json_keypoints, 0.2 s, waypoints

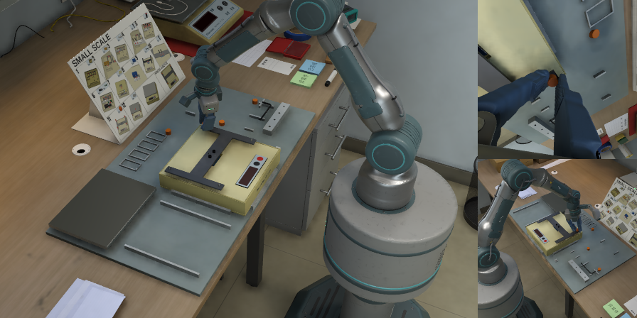R 603 -21 99, 15 -17 -97, 67 -70 23, 16. Base. Camera -149 1273 1259, 33 -67 -66, -89 -45 1
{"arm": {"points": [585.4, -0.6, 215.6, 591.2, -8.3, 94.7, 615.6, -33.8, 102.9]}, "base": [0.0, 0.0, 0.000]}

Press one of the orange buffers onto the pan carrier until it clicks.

{"arm": {"points": [585.4, -0.9, 213.3, 596.7, -14.3, 94.2, 610.1, -28.4, 98.7]}, "base": [-0.1, -0.1, 0.000]}
